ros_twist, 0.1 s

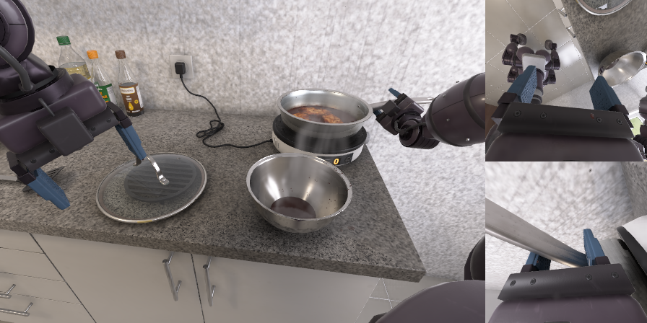R 512 -829 1046, 82 -56 6, 35 41 -85, 56. L 504 -60 1150, 0 -23 -97, 10 -97 23, 92. Camera 190 -52 1343, 65 -49 -58, -60 -80 0

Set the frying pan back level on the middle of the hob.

right_twist: {linear: {x: 0.000, y: 0.000, z: 0.000}, angular: {x: 0.00, y: 0.00, z: 0.00}}
right_gripper: {position: 0.088}
left_twist: {linear: {x: 0.000, y: 0.000, z: 0.000}, angular: {x: 0.00, y: 0.00, z: 0.00}}
left_gripper: {position: 0.092}
